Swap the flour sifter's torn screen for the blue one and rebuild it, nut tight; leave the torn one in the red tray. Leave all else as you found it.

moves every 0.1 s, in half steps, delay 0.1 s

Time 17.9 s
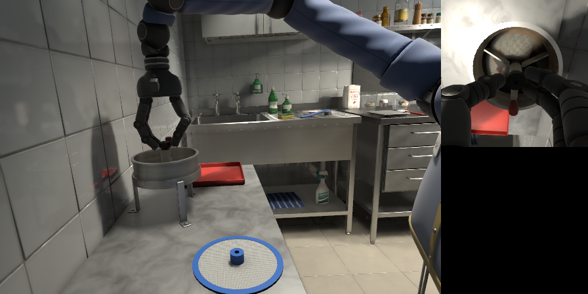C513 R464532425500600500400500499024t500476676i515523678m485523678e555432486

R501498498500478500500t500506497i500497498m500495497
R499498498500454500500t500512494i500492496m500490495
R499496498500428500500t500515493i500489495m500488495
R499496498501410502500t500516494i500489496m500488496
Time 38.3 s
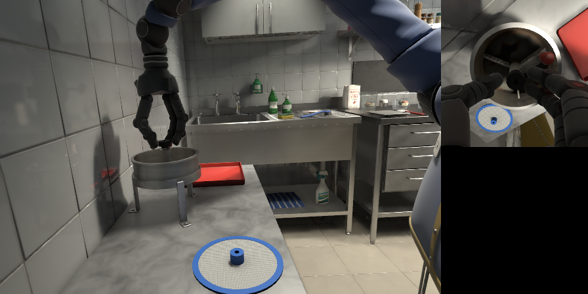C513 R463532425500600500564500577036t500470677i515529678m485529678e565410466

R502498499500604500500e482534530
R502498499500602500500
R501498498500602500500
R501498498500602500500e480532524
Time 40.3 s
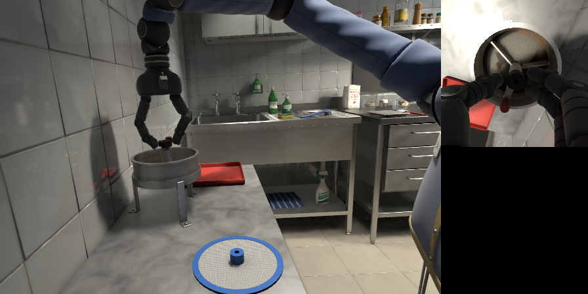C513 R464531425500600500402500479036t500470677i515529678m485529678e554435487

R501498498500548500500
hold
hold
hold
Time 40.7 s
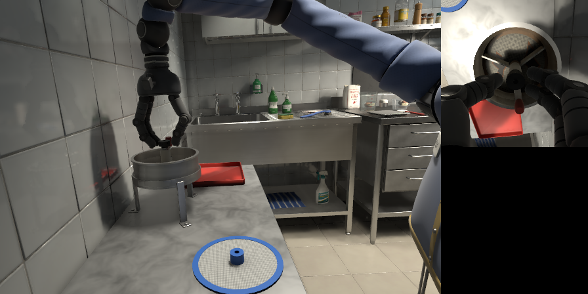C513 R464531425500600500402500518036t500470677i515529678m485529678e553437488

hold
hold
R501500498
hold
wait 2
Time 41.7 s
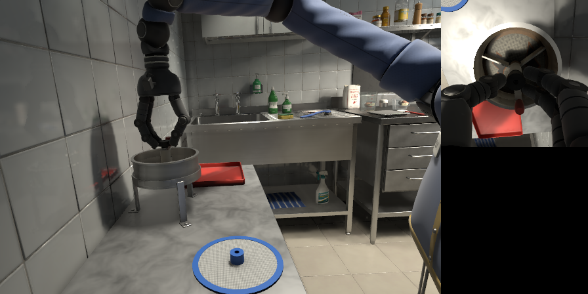C513 R464532425500600500402500518021t500477677i515521679m485522679e553435487

R501498498500478500500t500508496i500495497m500494497
R502500499500456500500t500515493i500489495m500488495
R502498499500432500500t500518492i500487494m500486494
R502496499501412502500t500518493i500486495m500485495
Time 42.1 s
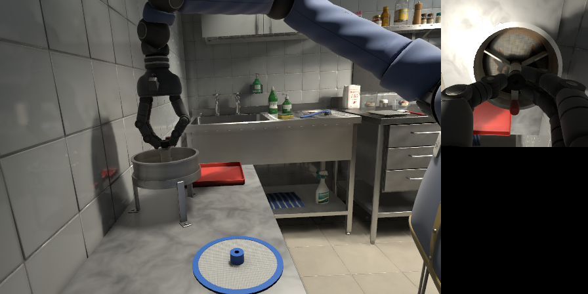C513 R464532425500600500400500495018t500479676i515519678m485520678e554433486

R499496498501404502500
R499496498502400499500e507476481
R499496498502400499500
R499496498502400499500e509474481
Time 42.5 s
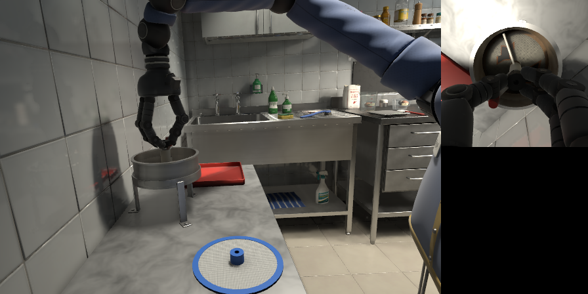C513 R464532425500600500428500430017t500479676i515518677m485519678e556429484

R499496498500400500500
R499494498500398500500e510474478
R499496496500400500500
R501496496500400500500
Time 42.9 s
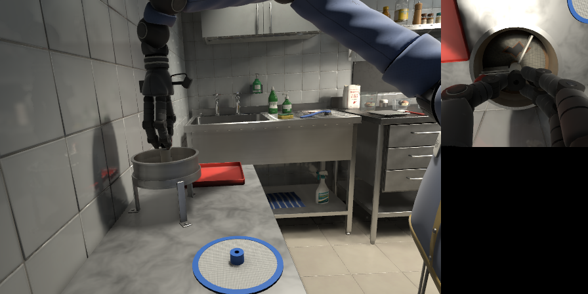C513 R464532426500600500495500400017t500479676i515518678m485519678e559423480

R501496496500400500500e509474473
R501496496502400499500
R501496496502398501500
R501496496500398500500e510474470
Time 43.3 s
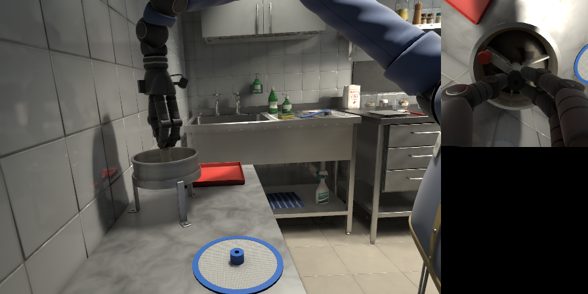C513 R463532425501600500564500424017t500479676i515518677m485519678e561417474

R501496496500396500500
R500494494500396500500
R502496493500394500500e512472463
R503496495500394500500
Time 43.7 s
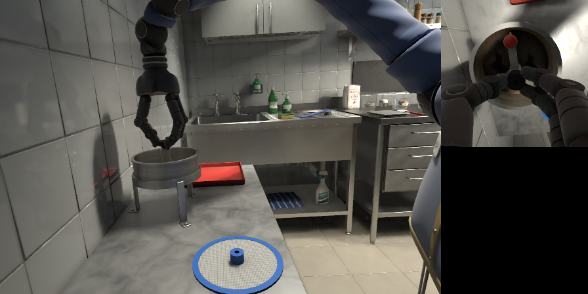C513 R463532425501600500600499491017t500479676i515518678m485519678e564411467

R503496495501394502500
R503494495501396502500e511474459
R503494495500396500500
R503494495500392500500
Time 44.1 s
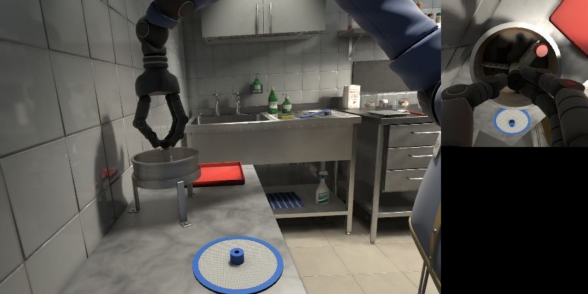C513 R463532425500600500583500556017t500479676i515518678m485519678e567404458

R503492497500390500500
R505492496500394500500e510476449
R503492497500398500500e508482456
R503492497501402502500e502492477
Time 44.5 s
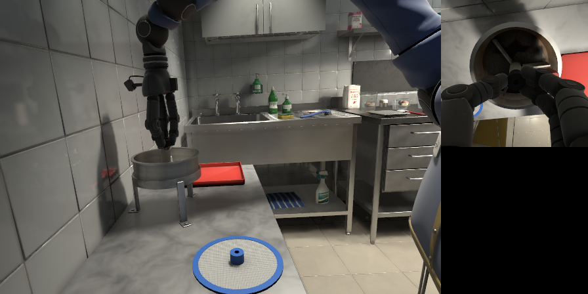C513 R464531424500600500508500600017t500479676i515518678m485519678e570399448

R502496499500404500500e497500497
R502496499500404500500e495504504
R501498498500432500500
Re494504502
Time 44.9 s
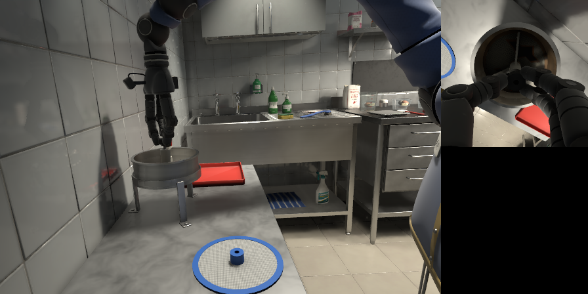C513 R464531425500600500442500581017t500480676i515518678m485519678e571397444

R501496496500494500500
hold
R501498498
hold
R501482498e499504511
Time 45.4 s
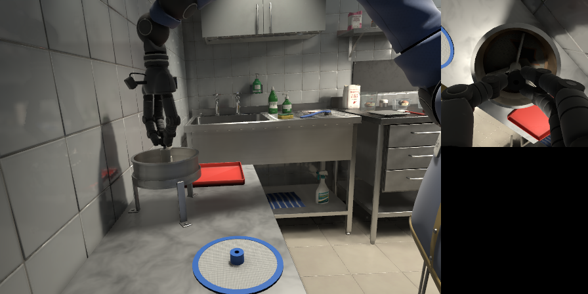C513 R464531424500600499436501577017t500480676i515518678m485519678e572397445

R503464497e504504522
R519460501502506499500e514504542
R543468504502514499500e522506564
R560482506500524500500e526514584
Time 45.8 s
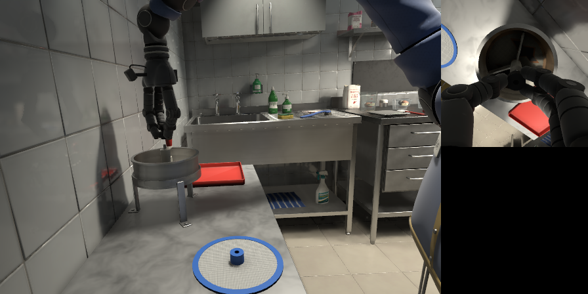C513 R465525425500600500438500578017t500480676i515518678m485519678e574397449

R569494507500532500500e524524597
R571508507500536500500e517538603
R569516507499538498500e509548604
R567524508499538498500e503556599
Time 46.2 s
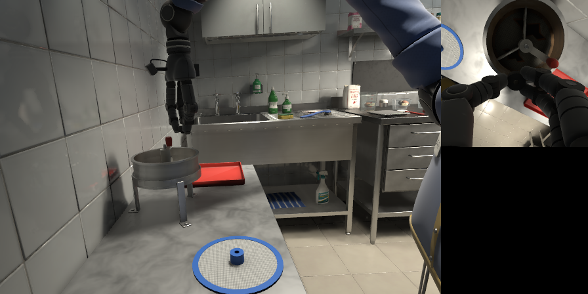C513 R479524427499600500456500590017t500480676i515518678m485519678e581401470

R564530507501538498500e506546579
R562536505501538498500e510532556
R559540504499538498500e513526546
R555544505499538498500
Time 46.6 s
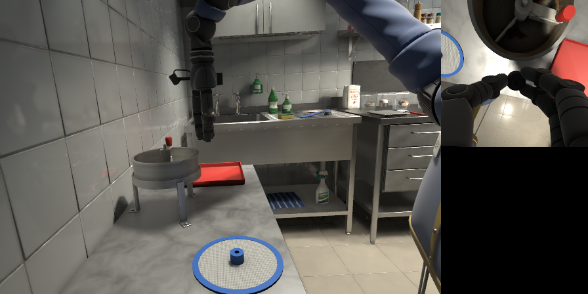C513 R493531429499600500483500599017t500480676i515518678m485519678e584410487

R552550506500538500500
R547554505500536500500
R543554504500536500500
R540558501499538498500
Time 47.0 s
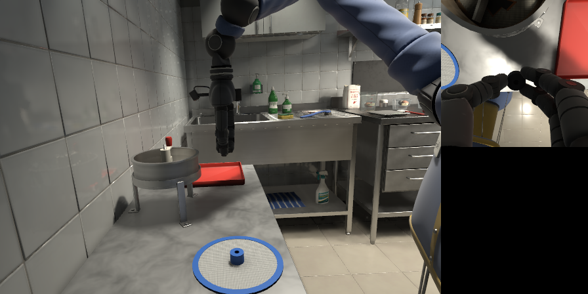C513 R504542431499600500512500599017t500480676i515518678m485519678e586416497

R536560502499538498500e490534530
R530562504500536500500e487534527
R528564502500536500500e482538526
R523568500500534500500i500488496e476542524
